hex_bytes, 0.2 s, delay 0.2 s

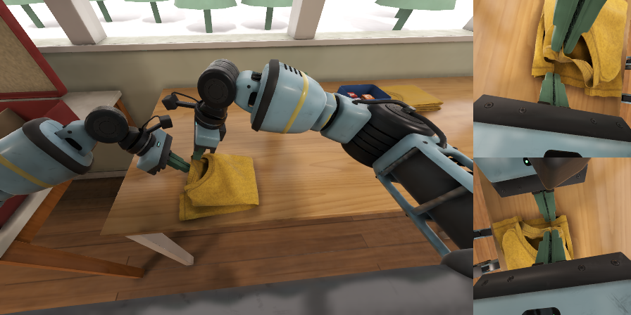R -109 330 288, -38 93 -3, -15 -3 99, 2. L -154 382 281, 57 82 6, 9 0 -100, 1. Base. Head -5 50. Camera 414, 0 77 64, 100 0 0

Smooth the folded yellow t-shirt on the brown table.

800800800800800800FFF7FB84580D800800800FFF800800800800800
